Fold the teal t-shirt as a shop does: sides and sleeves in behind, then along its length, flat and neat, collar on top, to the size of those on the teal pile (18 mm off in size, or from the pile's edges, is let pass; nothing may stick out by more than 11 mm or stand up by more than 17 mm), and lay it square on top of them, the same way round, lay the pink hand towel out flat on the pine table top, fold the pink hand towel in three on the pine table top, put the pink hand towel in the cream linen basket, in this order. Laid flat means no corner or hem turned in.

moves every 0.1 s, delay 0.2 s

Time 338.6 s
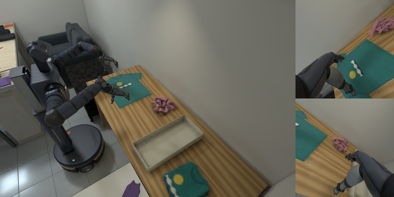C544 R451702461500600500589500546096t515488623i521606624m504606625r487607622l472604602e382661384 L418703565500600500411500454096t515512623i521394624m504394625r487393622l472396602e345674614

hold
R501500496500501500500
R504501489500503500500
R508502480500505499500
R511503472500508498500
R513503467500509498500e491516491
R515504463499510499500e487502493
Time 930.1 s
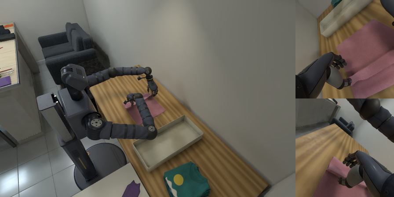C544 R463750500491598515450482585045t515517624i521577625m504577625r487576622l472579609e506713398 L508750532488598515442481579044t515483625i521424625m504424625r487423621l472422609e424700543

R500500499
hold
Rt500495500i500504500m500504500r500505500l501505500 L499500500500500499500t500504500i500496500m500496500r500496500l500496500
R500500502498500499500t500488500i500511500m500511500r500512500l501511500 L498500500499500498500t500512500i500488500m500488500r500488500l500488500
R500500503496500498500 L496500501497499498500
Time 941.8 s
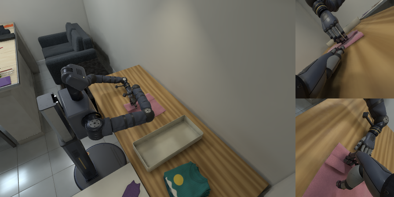C544 R471761502518594470452535581068t515505624i521588625m504588626r487588622l473591609e502701423 L463783542524591467445541573030t555396574i527357596m505346601r482355597l461379588e367730560

hold
Lr500501501
L500501500
L500502500
Lm499501501l500501500
Lm499502502
L500502500i500501501r500501502
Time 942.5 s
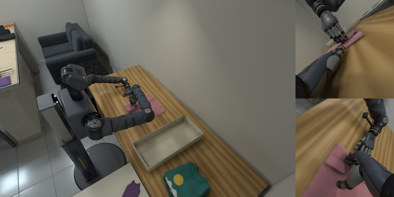C544 R471761502518594470452535581068t515505624i521588625m504588626r487588622l473591609e502701423 L463784542524591467446541573030t555396574i527356597m504346601r482355597l461379588e367731560

Lm500502502l499496495
Ll499496494
Li500502501l499496494
Ll499497496
Ll500498497
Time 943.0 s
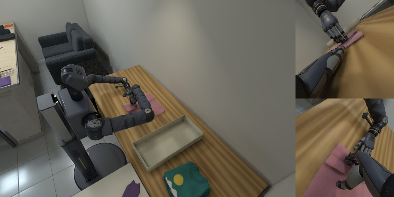C544 R471761502518594470452535581068t515505624i521588625m504588626r487588622l473591609e502701423 L463784542524591467446541573030t555396574i527356596m504346601r482355597l460379588e367731560

L500502500m500502503l500501500
L500503500r500502501
Ll499498497
Li500501502
Ll499496494
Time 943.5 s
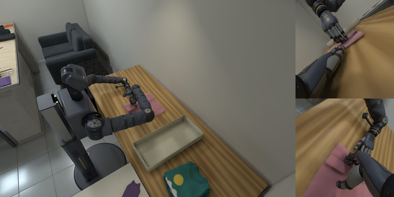C544 R471761502518594470452535581068t515505624i521588625m504588626r487588622l473591609e502701423 L463784542525591467446541573030t555396574i527357596m504346602r482355597l461381589e368731560

L499503500r500502502
Ll500498497
L500503500m500503503l500501500
Li500502502r500502503
Ll500498497
Li500502502l499496495
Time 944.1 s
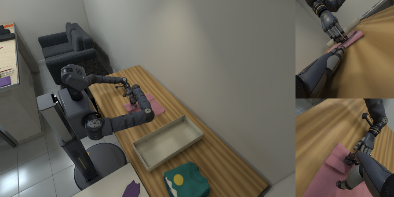C544 R471761502518594470452535581068t515505624i521588625m504588626r487588622l473591609e502701423 L463784542525591466446542573030t555396574i527356596m504346602r482355597l461380588e368731560

Lr500501502l499496494
R499501501
R499502502 Ll500501500
R499503502
R499504502 Lm500503503r500501501
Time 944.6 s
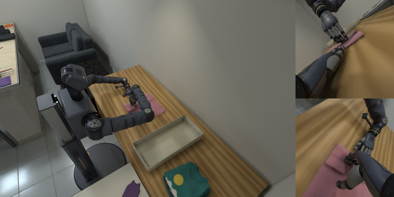C544 R471762502518594470452535581068t515505624i521588625m504588626r487588622l473591609e502701424 L463784542525591466446542573030t555396574i527357596m504346601r482355597l460378587e368731560

R500504501 Li499502503l499497495
R501504499 Ll499496494
R503502496 Lr500502502l499496494
R504501494 Lm500503504l500497496
R505501494m500500499 Li500502502l500501500
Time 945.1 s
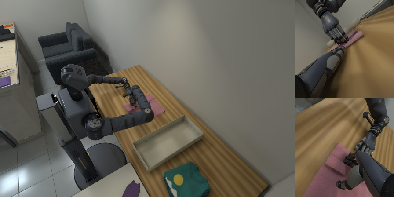C544 R470763502518594470452535581068t515505624i521588625m504588626r487588622l473591609e501702424 L463784542525591466446542573030t555396574i526356597m504346601r482354597l460379588e368731560

R504501494
R504500494i500499501 Lr500502502l500501500
R504500495 Lm501503503l499496495
R504500496 Lr500502502l499496494
R503500496 Ll499496494
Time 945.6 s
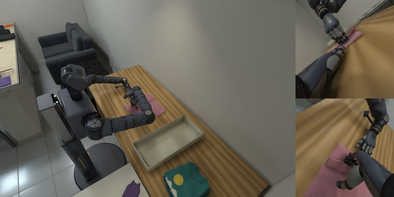C544 R473763499517594470452535581069t515505624i521589625m504589625r487588622l473591609e503702421 L463784542525591466446542573030t555396574i527357597m504347602r482355597l461381590e368731560

R502500497m500499501 Ll500498496
R502500498 Ll500501500
Ri501498500 Li500502503
Ll500501500
Ll499496495
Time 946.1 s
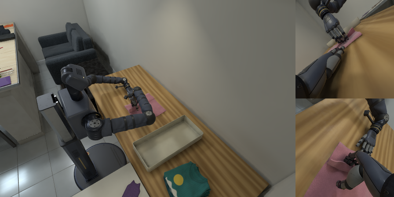C544 R474763497517594470452535581069t515505624i521589626m504588626r487588622l473591609e504702419 L463784542525591466446542573030t555396574i527356597m504347602r482355597l461380589e368731560

Ri500499499 Ll499496494
Li500502502l499496494
Ll500498496
R501501500 Li500502501l500501500
hold
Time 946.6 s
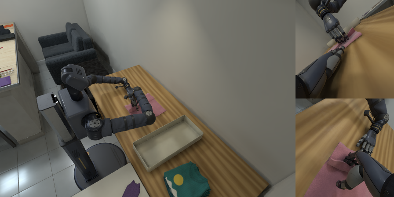C544 R474763497517594470452535581068t515505624i522587625m504588626r487588622l473591609e504702419 L463784542525591466446542573030t555396574i527356597m504347602r482355597l460379587e368731560

Ri499500500m499499499 Lm500503503l500501500
Ll499496495
Ri499501501 Ll499496494
Li499501502l499496494
hold
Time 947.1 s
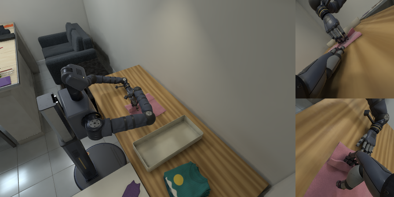C544 R474763497518594470452535581067t515505624i521587625m503587625r487588622l473591609e504702419 L463784542525591467446542573029t555396574i527357596m504347602r482355598l461380589e368731560

Rm501501500 Ll500501500
R502500498i501500500m501501501
R503499496 Li500502502
R504498495 Ll499496495
R505498494 Lm500503504l499496494
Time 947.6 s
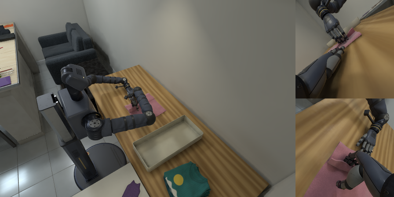C544 R475763497517594470452535581069t515505624i521588626m504589625r487588622l473591609e504702418 L463784542525591466446542573030t555396574i527356597m504347602r482355597l461380589e368731560

R505498493 Ll499496494
R505497492 Ll500498497
R505497492 Ll500501500
R506499492
R506500492 Li500502503l500501500
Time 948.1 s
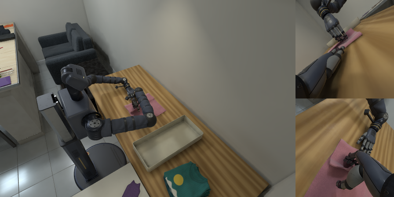C544 R477762493518594470452535581068t515505624i521588626m504588626r487588622l473591609e505702414 L463784542525591466446542573030t555396574i527356597m504347602r482355597l460379587e368731560

R506501492 Ll499496495
R506501492 Ll499496494
R506501492 Lr500501502l499496494
R506502492e502497491 Li500502501l500498497
R505502492 Ll500501500
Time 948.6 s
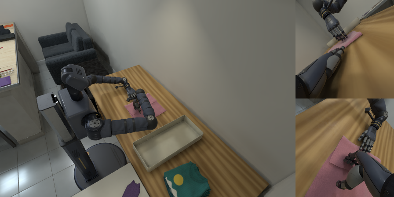C544 R480762488518594470452535581068t515505624i521588626m504588626r487588622l473591609e506702409 L463784542525591466446542573030t555396574i527356597m504347602r482355597l460379587e368731560

R506502493 Lm501503503r500501501
R506502493 Li500502502r500500499l499498497
R505502493 Lr499500500l499496495
R504501495 Lr500502502l499496494
R503501496
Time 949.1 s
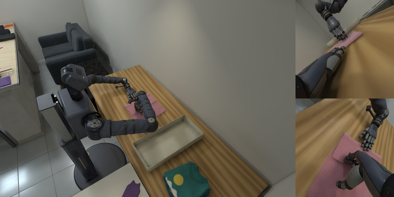C544 R483763484518594470452535581068t515505624i521588626m504588626r487588622l473591609e507701404 L463784542525591466446542573030t555396574i527357596m505347602r482354597l461380589e368731560

R502501497 Ll500501500
Lm500503504
Lr500502502
Ri499500499 Ll499496495
Li500502503r500502502l499496494
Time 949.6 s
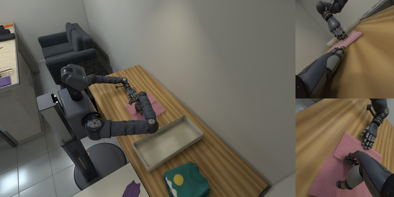C544 R484763482517594470452535581068t515505624i521588626m504588626r487588622l473591609e508702402 L463784542525591466446542573030t555396574i527357596m505346602r482355597l461381589e368731560

R502499499 Ll499496494
R504497497 Ll500498497
R506495494 Lm500504503l500501500
R509495492
R512496492i501500501 Ll500498497
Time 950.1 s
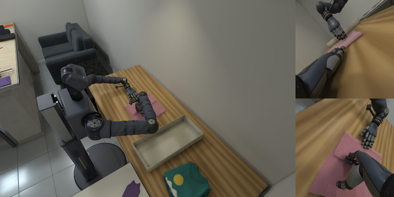C544 R485762481518594470452535581068t515505624i520588625m504588626r487588622l473591609e508701401 L463784542525591466446542573030t555396574i527357597m505346602r482355597l460379588e368731560

R515498492 Lm500503503l499496495
R517499492 Ll499496494
R519500492 Li499501502
R519501492 Ll500501500
R516501493
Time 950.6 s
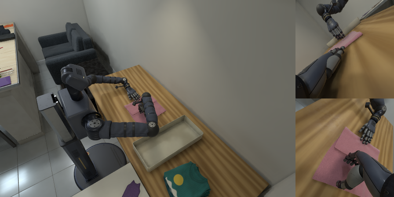C544 R493761477518594470452535581068t515505624i521588626m504588626r487588622l473591609e508701396 L463784542525591466446542573029t555396574i527357597m505347602r482355598l460379587e368731560

R513503495 Li500500499
R510507496 Ll499496495
R507510497 Lm500502503l499496494
R505510498e500500498 Li500500499l499496494
R503507499 Li501500499l500498496
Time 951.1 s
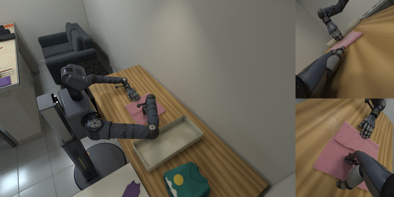C544 R501763473517594470452535581068t515505624i521588626m504588626r487588622l473591609e508702392 L463784542525591466446542573029t555396574i526357597m504347602r482355597l460380588e368731560

Li501500499r500501502l500501500
Li501500498
Ri499500500 Li501500498l500501500
R501502499i499500499 Li501499497l499496495
L499502500i501498496r500501500l499496494
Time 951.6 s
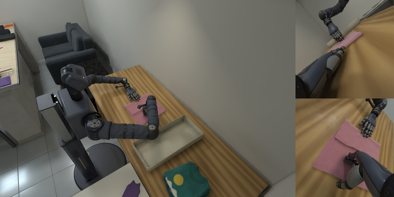C544 R501765473517594471452534581068t515505624i522588626m504588625r487588622l473591609e508702391 L463784542525591466446542573029t555396574i526357598m504347602r482355598l461381590e368731560

L499500500i501497494l499496493
Ri500501500m499500499 Li502497493r500501501l500498496
L500500500i502496491r500501501l500501500
Rm499501500 L500500501i501498496l500500499
L499501503i499501503
L499501504500501500500i499504507
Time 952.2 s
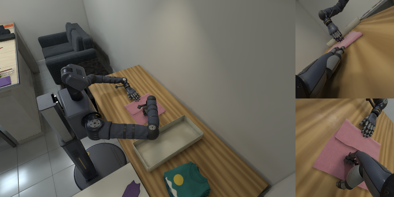C544 R501765473517594470452534581068t515505624i521588625m504588625r487588622l473591609e508702391 L463784542524591467445541573031t555396574i528354592m504347602r482355597l460378586e367731560

L498501505500502500500i499503505
Ri500501501 L499501504i499502503
Rm500501501 L499500504
L499501504501501501500m500502502
Rm501501500 L499501505
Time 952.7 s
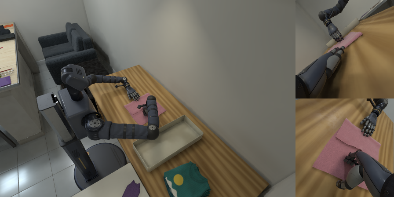C544 R502765473517594470452534581068t515505624i521588625m503588625r487588622l473591609e508702391 L462784544524591466447541574030t555396574i527355596m504347602r482355597l460378585e368731560

L499501505500501500500
L498501505500501500500i500501501
L498501504500501501500
Ri500501499 L498501504500501501500
L499501503i500501501
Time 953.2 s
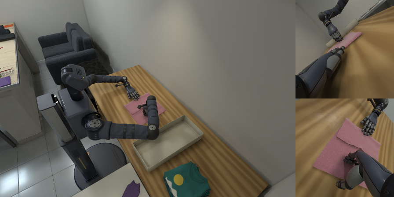C544 R502765473517594471452534581068t515505624i521588626m504589625r487588622l473591609e508702391 L461783546523591466449541575030t555396574i527356596m504347602r482355597l460378585e369730560

hold
Rm500500501
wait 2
R500499500 Li500501501r501501501
R498494500m499499500
R495491500 Lm500501502
